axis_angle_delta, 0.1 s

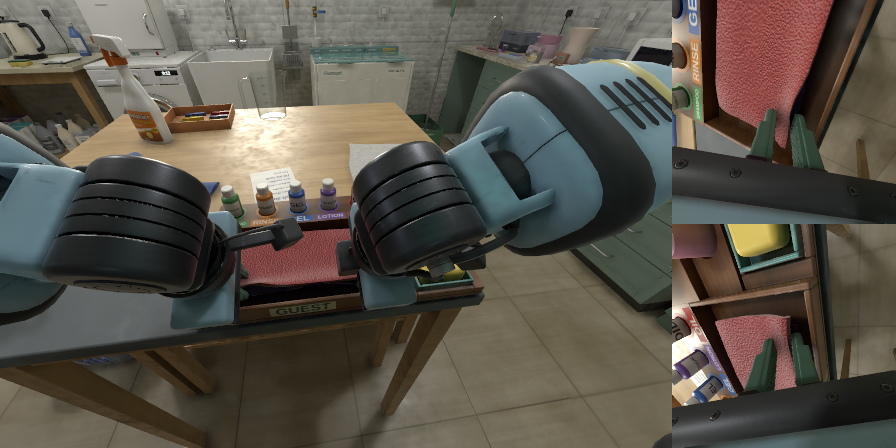R 450 -86 40, 43 0 -90, -90 1 -43, 18. L 456 90 41, 43 0 -90, -90 2 -43, 18. Base. Head -9 42. Camera 234 -13 339, 73 -11 -67, -15 -99 0

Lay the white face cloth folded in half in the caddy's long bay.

right position: -0.2 0.0 0.3; rotation: -0.73 -0.52 -0.44 0.1
left position: -0.2 0.0 0.3; rotation: 0.96 -0.07 0.28 0.1
base: 0.0 0.0 0.0
